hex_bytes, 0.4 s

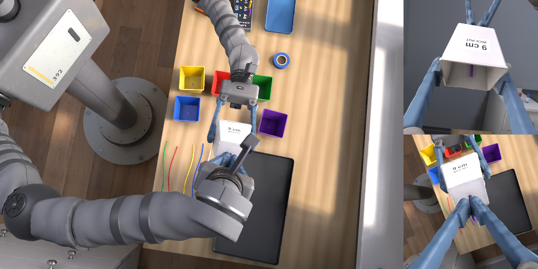R 58 717 55, 14 92 36, 93 0 -36, 1. L 71 802 116, -18 -28 -94, -98 0 19, 86. Camera 1211, 0 99 16, 100 0 0

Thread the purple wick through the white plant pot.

76484E86F7C780C7C9F5975A7C983080D790804581
